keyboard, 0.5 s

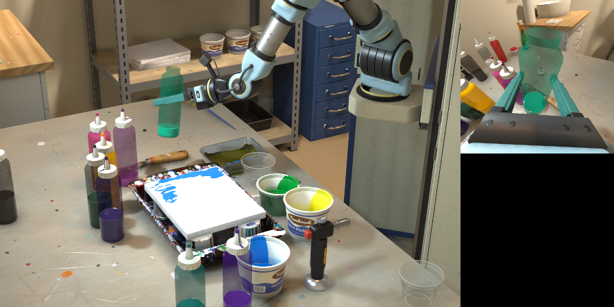R -173 811 1852, -86 34 38, 47 21 86, 57. Camera 1786, 0 46 89, 100 0 0

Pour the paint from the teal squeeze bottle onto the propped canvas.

> d35 f1 s108 k9 q6 j3 x10
